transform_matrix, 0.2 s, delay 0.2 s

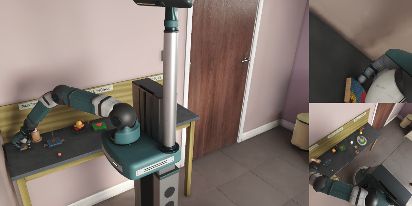R 436 -647 17, -20 -31 -93, 84 -55 0, 32, tips 15 14 125, 15 79 125, 6 43 74. Base. Camera 483 919 924, -49 -77 -42, -84 54 0
matrix: 0.512 0.835 -0.201 0.436 0.776 -0.550 -0.310 -0.647 -0.370 0.003 -0.929 0.017; gripper: 0.032; thumb: 0.015 0.014 0.125; index: 0.015 0.079 0.125; middle: 0.006 0.043 0.074
base: 0.000 0.000 0.000

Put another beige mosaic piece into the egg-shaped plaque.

matrix: 0.512 0.836 -0.199 0.436 0.776 -0.549 -0.312 -0.648 -0.370 0.005 -0.929 0.017; gripper: 0.025; thumb: 0.016 0.019 0.125; index: 0.015 0.074 0.125; middle: 0.007 0.043 0.073
